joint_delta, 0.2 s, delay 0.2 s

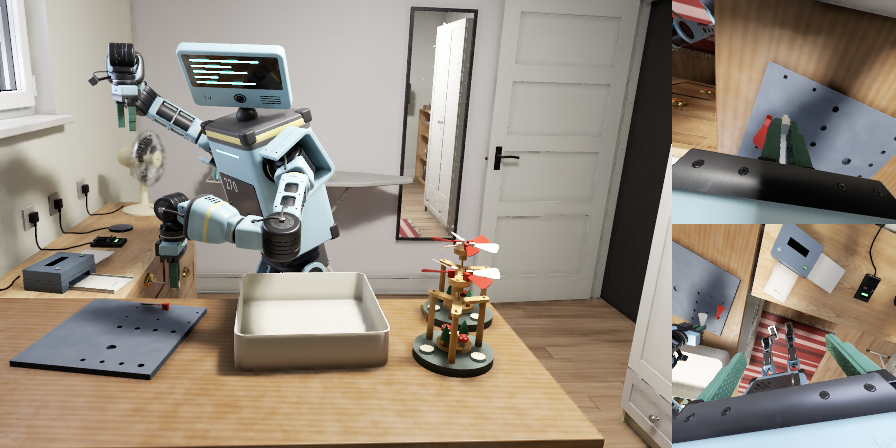R joints 138 28 -78 89 -60 114 -109, 412 -132 490, 0 0 -100, 0 -100 0, 110. L joints 70 53 -58 117 70 -100 24, 417 265 109, 1 0 -100, 53 85 1, 10. Torso joints 474. Base. Camera 871 1632 666, -56 -78 -27, -82 58 3

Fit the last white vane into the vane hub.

R500500500501500500500500 L429732575630592569530490 B500500500
